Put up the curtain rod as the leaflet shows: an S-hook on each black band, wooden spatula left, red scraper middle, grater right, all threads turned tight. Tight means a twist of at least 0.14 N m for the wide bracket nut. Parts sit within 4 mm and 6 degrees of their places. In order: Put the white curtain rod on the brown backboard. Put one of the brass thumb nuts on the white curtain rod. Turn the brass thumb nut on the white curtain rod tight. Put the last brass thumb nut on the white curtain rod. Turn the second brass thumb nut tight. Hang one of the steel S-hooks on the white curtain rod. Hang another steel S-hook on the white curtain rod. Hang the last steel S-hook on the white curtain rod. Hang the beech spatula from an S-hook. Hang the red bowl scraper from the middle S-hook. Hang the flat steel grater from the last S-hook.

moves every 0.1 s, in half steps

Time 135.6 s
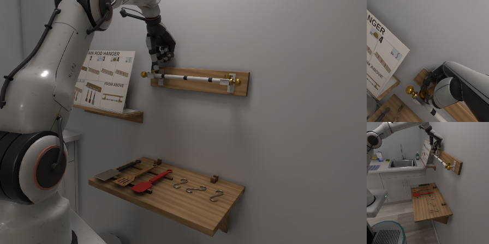C512 R469499521500600500534500594000t507554677i538580678m509563598r486559588l470558579e443467391

Rt513509499i494489496
Rt513509498i493489495
Rt514509497i493489495
Rt515511497i493489495
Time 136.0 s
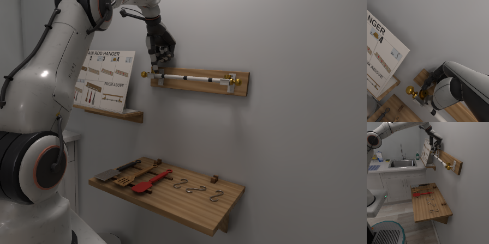C512 R469499521500600500534500594001t510550677i534583679m509563598r486559588l470558579e443467391

Rt515512496i493488495
Rt515514495i493486494
Rt515516494i495485494
Ri497484494
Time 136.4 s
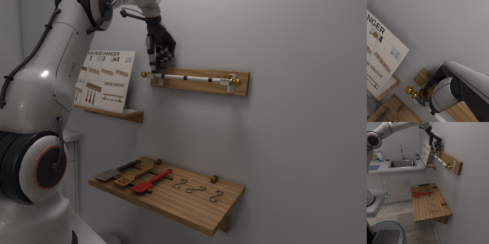C512 R470499521500600500534500594007t521546677i524586678m509563598r486559588l470558579e443467391

hold
Rt502499500i499502500
Rt500496500i499505500
Rt498496500i501504500
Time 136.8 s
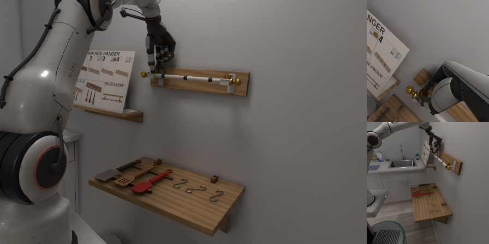C512 R469499521500600500534500594011t524544677i522590678m509563598r486559588l470558579e443467391

Rt492499500i508501500
R501498496t485503500i514497500
Rt483508500i516493500
Rt489509499i510492499
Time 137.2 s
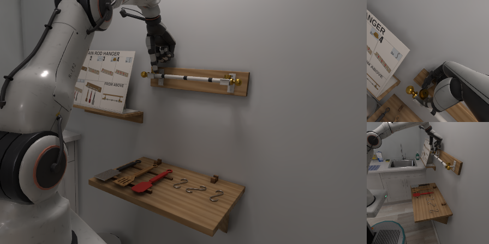C512 R469499521500600500534500594005t507548677i539586678m509563598r486559588l470558579e443467391

Rt499510499i502490499
Rt508513498i495487497
Rt512514498i493485496
Rt513509499i494489496
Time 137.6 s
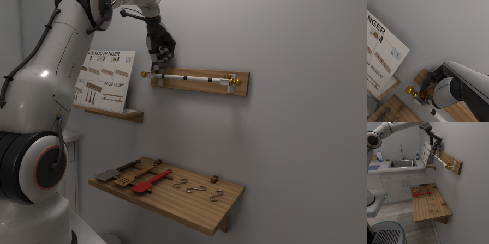C512 R469499521500600500534500594000t507554677i538579678m509563598r486559588l470558579e443467391

Ri494490496
Rt513509498i493490496
Rt514510497i493489495
Rt514512495i492488494
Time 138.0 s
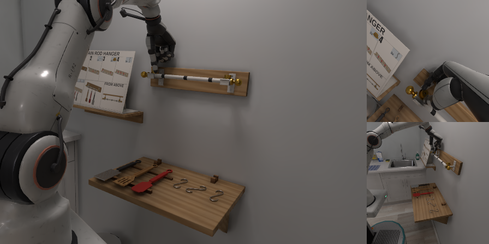C512 R469499521500600500534500594002t512550677i533583679m509563598r486559588l470558579e443467391

Rt514513495i493487494
Rt514515495i494486495
Rt514516495i496485495
Rt514517495
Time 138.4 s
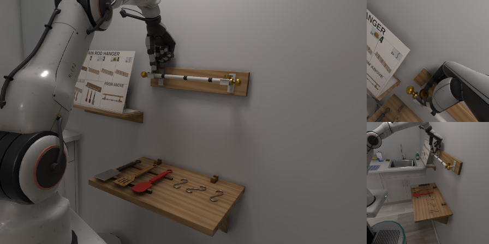C512 R469499521500600500534500594006t516547677i524586678m509563598r486559588l470558579e443467391

Rt509498500i497501500
Rt509496500i498505500
Rt506496500
Rt497498500i504502500
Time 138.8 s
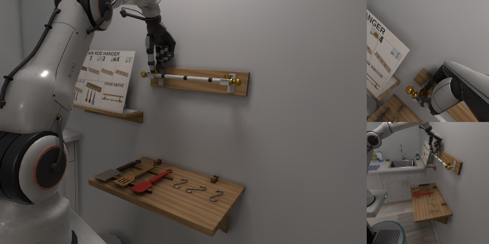C512 R469499521500600500534500594012t524543677i522590678m509563598r486559588l470558579e443467391

Rt487501500i511499500
Rt483506500i516495500
Rt485509500i514492500
Rt495510500i506491499
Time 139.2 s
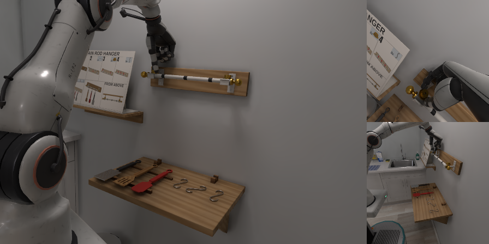C512 R469499521500600500534500594003t505549677i540584679m509563598r486559588l470558579e443467391

Rt505512499i497488497
Rt511514498i492485496
Rt513509499i493489497
Rt513508498i494489496
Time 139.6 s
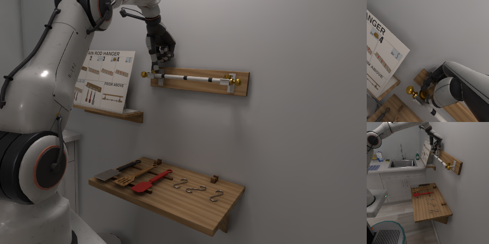C512 R469499521500600500534500594000t507554677i537580679m509563598r486559588l470558579e443467391

Rt514509498i494489495
Rt515509497i493489495
Rt517510497i493489495
Rt518511497i493489495
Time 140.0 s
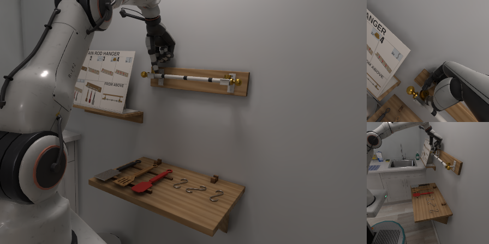C512 R469499521500600500534500594000t507551676i532582678m509563598r486559588l470558579e443467391

Rt519512496i493488494
Rt520513496i494487495
Rt521514496
Rt512513497i500486496
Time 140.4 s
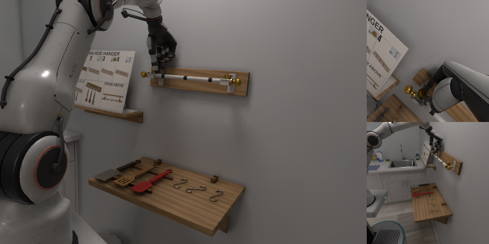C512 R471499521500600500534500594002t515550676i524585678m509563598r486559588l470558579e444467391

Rt510506498i500492497
Rt509496500i498502499
Rt510492501i498506500
Rt509494501
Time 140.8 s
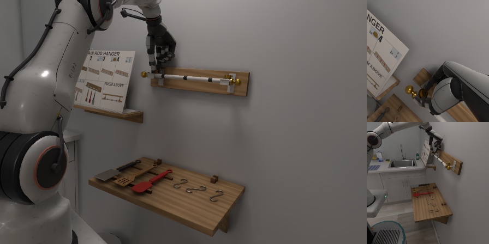C512 R469499521500600500534500594011t523543676i522589678m509563598r486559588l470558579e443467391

Rt503498500i500503500
Rt499499500i501502500
Ri501501500
Rt499500500i499500500
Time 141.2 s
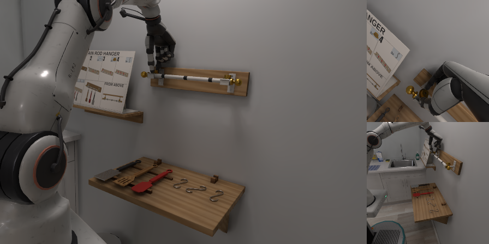C512 R469499521500600500534500594014t523542676i523591678m509563598r486559588l470558579e443467391

Rt499500500i499500500m499500503r500500503l500499502
Rt498500500r500498505
Rm500499506r500499505l501498505
Rt499504500i500496500m500499505
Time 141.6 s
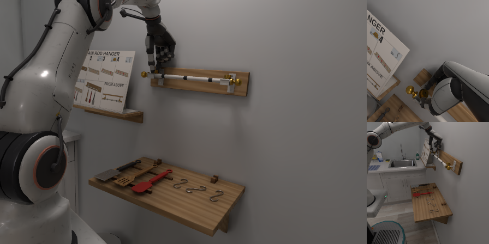C512 R469499521500600500534500594013t521542676i522591678m509562604r486557593l470556583e443467391

hold
Rt500504500i500495500l500500501
Rt500499500i500498500
Rt500504499i500496499m500500499l500500499
Rt501510497i502491497m500500496r500500496l501501497
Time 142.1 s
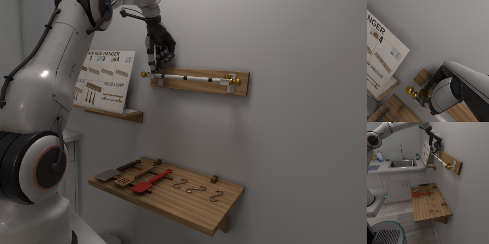C512 R469499521500600500534500594008t521545676i522587678m509562605r486557593l470555584e443467391

Rt501515496i502486496m500499495l501501496
R499498496i502487496m500500495r500500496l501501496
Ri502487496m500500495r499500496l501501496
Rm500500496r499500496
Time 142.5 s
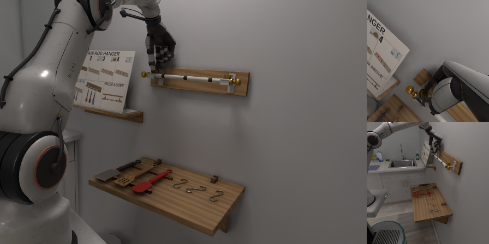C512 R469499521500600500534500594006t521546676i523586678m509562598r486557587l470557578e443467391

Rm500500496r500501496l500501497
Rm500500496r500501496l500500497
Rm500500496r500501496l500501497
Rm500500496r500501496l500501497
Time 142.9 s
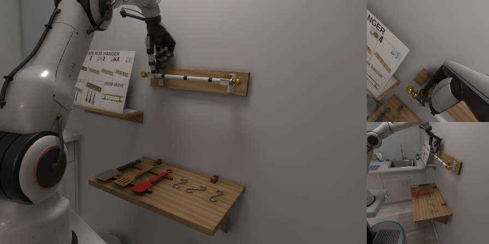C512 R469499521500600500534500594006t521547676i523586678m509562593r486558582l469558575e443467391

hold
Rm500501497r499502498l500501498
hold
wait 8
R500498494
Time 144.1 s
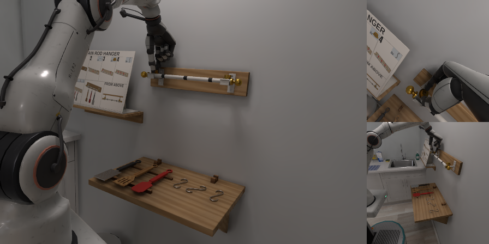C512 R469499521500600500534500594007t521547676i523586678m509563589r485560580l469559572e443467391

hold
hold
Rt502516495i502484495
Rt501505498i501495498m500500502r500499502l500500502
Rt500495500i500505500m500500503r500499503l500499503
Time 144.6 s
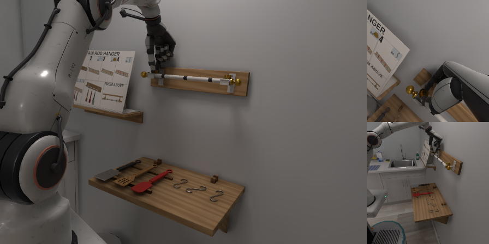C512 R469499521500600500534500594007t522547676i523588678m509563591r486559581l468559573e443467391

Rt497495500i503504500m500499504r500499504
Rt491498500i509501500m500499504l501499502
Rt485504500i514496500m500500503r500500503l501500502
Rt485508500i514492500m500500503l501500502
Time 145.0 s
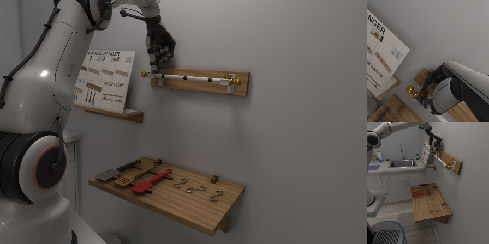C512 R469499521500600500534500594008t509546676i535588678m509562595r486559585l469558577e443467391

Rt491509500i507492500r500500502
Rt501511500i499490499m500500502l501500501
Rt510514499i494487497r500500501
Rt513514498i493485495l500500501
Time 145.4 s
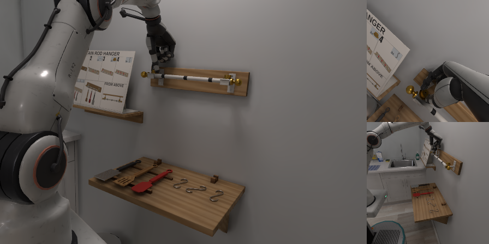C512 R469499521500600500534500594000t506556676i538581678m509562598r486559587l469558578e443467391

Rt513507499i494489496m500500501r500499501
Ri494489496
Rt514507498i494489495r500500501
Rt515508497i493489495
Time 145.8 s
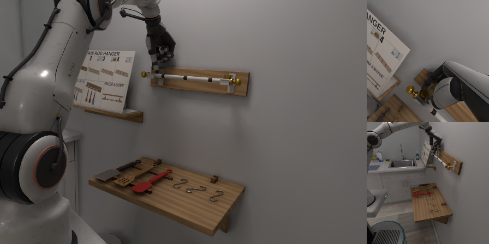C512 R469499521500600500534500594000t507555675i535582678m509562598r486558588l469558579e443467391

R502496494t517509496i493488494m500500501l501499501
Rt518509497i492488495
Rt519511497i493487495
Rt520512497
